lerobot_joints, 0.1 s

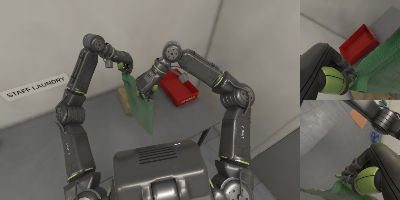R joints 113 21 -73 81 132 -86 -47, 402 16 488, 12 7 -99, -45 89 1, 0, tips 15 40 125, 22 52 126, 3 50 126, -13 47 122, -27 48 109. L joints 104 22 -57 59 92 -93 -29, 580 111 490, 14 7 -99, -38 92 1, 0, tips 18 -46 122, 17 -60 127, 3 -51 124, -13 -48 122, -27 -50 109. Torso joints 464. Base. Camera -14 16 973, 64 -2 -77, -8 -100 -4
{"right_j1.pos": 113.0, "right_j2.pos": 21.2, "right_j3.pos": -73.4, "right_j4.pos": 80.7, "right_j5.pos": 132.0, "right_j6.pos": -85.7, "right_j7.pos": -47.2, "right_grip.pos": 0, "right_thumb_x.pos": 15.0, "right_thumb_y.pos": 39.6, "right_thumb_z.pos": 124.7, "right_index_x.pos": 22.1, "right_index_y.pos": 51.7, "right_index_z.pos": 126.1, "right_middle_x.pos": 2.5, "right_middle_y.pos": 49.9, "right_middle_z.pos": 126.0, "right_ring_x.pos": -12.7, "right_ring_y.pos": 47.2, "right_ring_z.pos": 121.8, "right_little_x.pos": -27.1, "right_little_y.pos": 48.4, "right_little_z.pos": 109.4, "left_j1.pos": 104.0, "left_j2.pos": 21.8, "left_j3.pos": -56.9, "left_j4.pos": 58.6, "left_j5.pos": 91.6, "left_j6.pos": -93.4, "left_j7.pos": -28.8, "left_grip.pos": 0, "left_thumb_x.pos": 17.7, "left_thumb_y.pos": -45.9, "left_thumb_z.pos": 122.0, "left_index_x.pos": 16.5, "left_index_y.pos": -60.2, "left_index_z.pos": 126.6, "left_middle_x.pos": 3.4, "left_middle_y.pos": -50.8, "left_middle_z.pos": 124.2, "left_ring_x.pos": -12.6, "left_ring_y.pos": -48.0, "left_ring_z.pos": 122.0, "left_little_x.pos": -27.3, "left_little_y.pos": -49.5, "left_little_z.pos": 108.8, "t1.pos": 463.9, "forward.pos": 0.0, "left.pos": 0.0, "turn_left.pos": 0.0}

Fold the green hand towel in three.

{"right_j1.pos": 113.0, "right_j2.pos": 26.7, "right_j3.pos": -74.4, "right_j4.pos": 85.2, "right_j5.pos": 132.8, "right_j6.pos": -85.1, "right_j7.pos": -46.9, "right_grip.pos": 0, "right_thumb_x.pos": 19.7, "right_thumb_y.pos": 73.2, "right_thumb_z.pos": 107.4, "right_index_x.pos": 18.6, "right_index_y.pos": 30.1, "right_index_z.pos": 116.2, "right_middle_x.pos": 4.6, "right_middle_y.pos": 40.1, "right_middle_z.pos": 120.7, "right_ring_x.pos": -12.7, "right_ring_y.pos": 47.2, "right_ring_z.pos": 121.8, "right_little_x.pos": -27.1, "right_little_y.pos": 48.4, "right_little_z.pos": 109.4, "left_j1.pos": 103.5, "left_j2.pos": 17.7, "left_j3.pos": -57.0, "left_j4.pos": 56.6, "left_j5.pos": 91.4, "left_j6.pos": -92.0, "left_j7.pos": -29.9, "left_grip.pos": 0, "left_thumb_x.pos": 19.3, "left_thumb_y.pos": -69.9, "left_thumb_z.pos": 109.1, "left_index_x.pos": 19.4, "left_index_y.pos": -37.0, "left_index_z.pos": 117.5, "left_middle_x.pos": 4.2, "left_middle_y.pos": -44.7, "left_middle_z.pos": 120.4, "left_ring_x.pos": -12.6, "left_ring_y.pos": -48.0, "left_ring_z.pos": 122.0, "left_little_x.pos": -27.1, "left_little_y.pos": -50.0, "left_little_z.pos": 108.8, "t1.pos": 463.7, "forward.pos": 0.0, "left.pos": 0.0, "turn_left.pos": 0.0}
